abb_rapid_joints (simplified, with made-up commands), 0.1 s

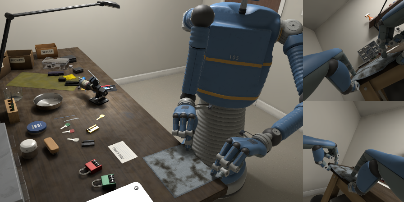R joints 111 -10 1 108 7 81 13, 804 -179 12, 72 13 -68, 70 -13 71, 18, tips 26 38 198, 29 94 200, 11 70 120, -18 64 107. L joints 52 19 119 65 -18 -2 -110, 936 -45 12, 58 -49 -64, -49 42 -77, 19, tips 27 -37 198, 30 -93 200, 11 -70 119, -18 -65 107. Torso joints 254. Camera 1769 -156 763, -85 -18 -49, -23 97 6
T_ROB_R: MoveAbsJ [110.7,-9.8,0.7,108.2,7.4,81.0,13.1], v10, fine, tool0;
T_ROB_R: g_MoveTo 17.9;
T_ROB_R: Set_thumb [26.0,38.3,198.3];
T_ROB_R: Set_index [29.2,94.3,200.3];
T_ROB_R: Set_middle [10.8,69.9,119.5];
T_ROB_R: Set_ring [-18.4,64.5,106.6];
T_ROB_L: MoveAbsJ [52.1,18.6,118.8,64.8,-18.3,-2.3,-110.2], v10, fine, tool0;
T_ROB_L: g_MoveTo 18.7;
T_ROB_L: Set_thumb [26.5,-37.1,198.2];
T_ROB_L: Set_index [29.7,-93.3,200.4];
T_ROB_L: Set_middle [10.7,-69.9,119.4];
T_ROB_L: Set_ring [-18.5,-64.7,106.7];
Set_torso [254.3];

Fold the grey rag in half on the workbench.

T_ROB_R: MoveAbsJ [111.2,-9.9,0.8,108.9,7.5,81.2,13.1], v30, fine, tool0;
T_ROB_R: g_MoveTo 15.4;
T_ROB_R: Set_thumb [25.8,38.2,198.3];
T_ROB_R: Set_index [30.2,88.2,200.3];
T_ROB_R: Set_middle [10.7,70.2,120.1];
T_ROB_R: Set_ring [-18.4,64.5,106.7];
T_ROB_L: MoveAbsJ [52.2,19.1,118.4,65.5,-18.1,-2.0,-109.9], v30, fine, tool0;
T_ROB_L: g_MoveTo 16.2;
T_ROB_L: Set_thumb [26.6,-36.9,198.1];
T_ROB_L: Set_index [29.7,-87.3,200.4];
T_ROB_L: Set_middle [10.6,-70.0,119.9];
T_ROB_L: Set_ring [-18.0,-64.6,106.7];
